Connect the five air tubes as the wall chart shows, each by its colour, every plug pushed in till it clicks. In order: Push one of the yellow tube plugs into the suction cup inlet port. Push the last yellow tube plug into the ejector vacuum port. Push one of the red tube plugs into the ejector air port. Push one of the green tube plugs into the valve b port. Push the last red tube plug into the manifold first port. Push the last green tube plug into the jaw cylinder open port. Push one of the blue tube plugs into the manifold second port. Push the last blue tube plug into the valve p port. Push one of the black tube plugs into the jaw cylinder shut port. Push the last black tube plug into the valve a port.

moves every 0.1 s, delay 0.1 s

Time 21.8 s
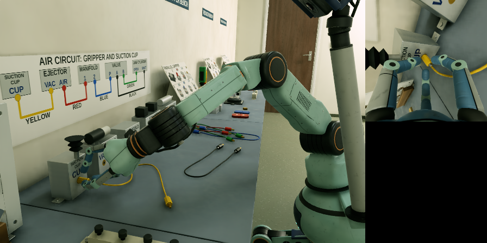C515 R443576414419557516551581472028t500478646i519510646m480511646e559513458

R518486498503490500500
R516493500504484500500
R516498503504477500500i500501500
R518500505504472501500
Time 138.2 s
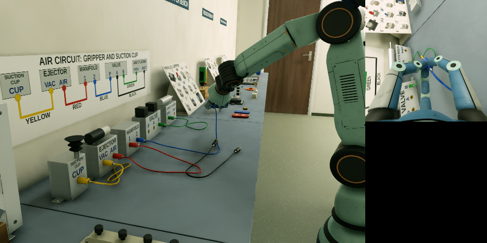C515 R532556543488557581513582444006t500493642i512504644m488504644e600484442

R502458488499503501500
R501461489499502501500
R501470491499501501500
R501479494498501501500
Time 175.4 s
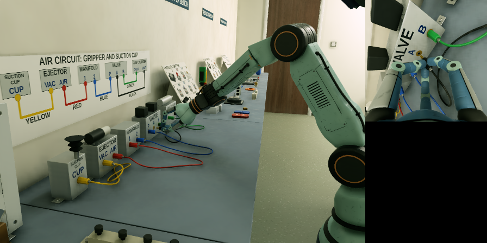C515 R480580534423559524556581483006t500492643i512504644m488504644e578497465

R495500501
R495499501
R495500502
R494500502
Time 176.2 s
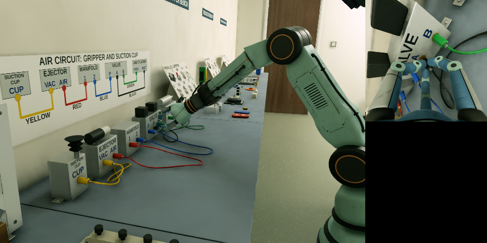C515 R476580535423559524556581482006t500493642i512505644m488505644e576498466

R491501503t500501500i466491475
hold
hold
R497502501
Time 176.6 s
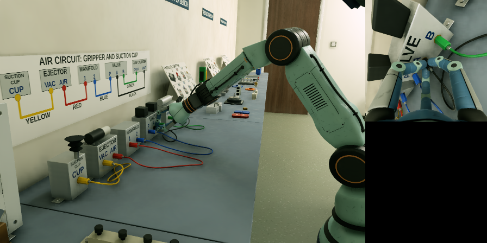C515 R475580535423559524556581482006t500493642i512506644m488506644e575499467

R500501500i466491474
R501501500
R502501500i466492474m533492475
hold
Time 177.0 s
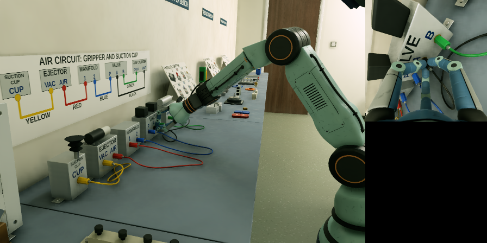C515 R475580535423559524556581483007t500492643i512505644m488505644e575499466

hold
Rt500501500
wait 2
Ri482493489m518494490
Rt500501500i499500500m501500500
Rt500498500i502502500m498501500
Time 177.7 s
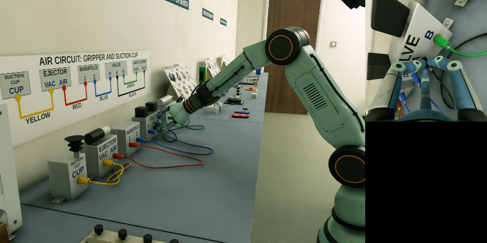C515 R475580535423559524556581483008t500491643i513504644m488504644e576499466

R501500500t500498500m499502500
hold
hold
Rt500490501i506505501m494505500
Rt500485502i508507502m492507501
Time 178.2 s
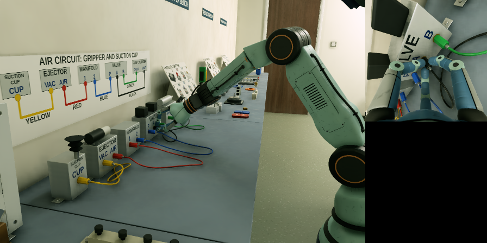C515 R476580535423559524556581483012t500489643i515506644m485506645e576498466

R501500500t500489503i505505502m493506502
Rm498503502
R503497499t500497502
R508492497t500496501
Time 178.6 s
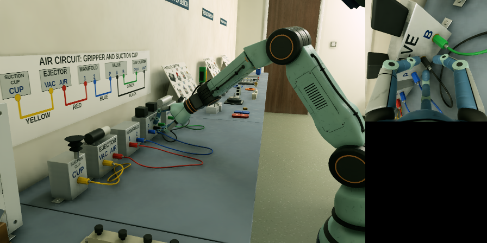C515 R476580535423559524556581483032t500478646i521512646m478512646e576498466

R518483494499500499500
R529473491t500499500
R537467489499499500500t500501500
R540464488
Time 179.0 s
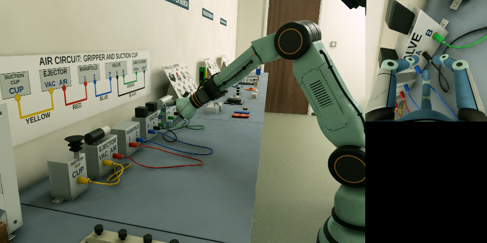C515 R484573533423559524556581482034t500474647i521512646m479512647e582493461

R537468489500500500500
R530474490
R519483494501500499500
R510492497
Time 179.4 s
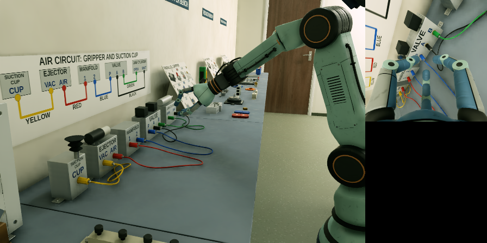C515 R500558528422558524556581482033t500476647i521512646m479512647e596486447

R504497499
hold
hold
hold
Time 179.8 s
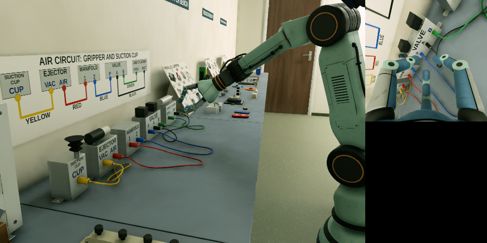C515 R502557527423559524556581483033t500476647i521512646m479512647e596485446

hold
hold
hold
hold
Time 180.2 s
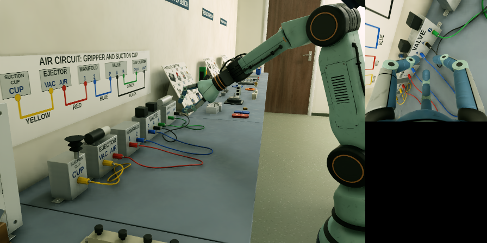C515 R502557527423559524556581483033t500476647i521512646m479512647e596485446

hold
hold
hold
hold
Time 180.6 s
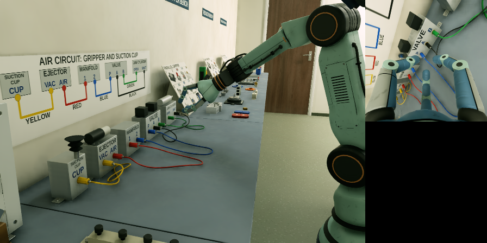C515 R502557527423559524556581483033t500476647i521512646m479512647e596485446

done
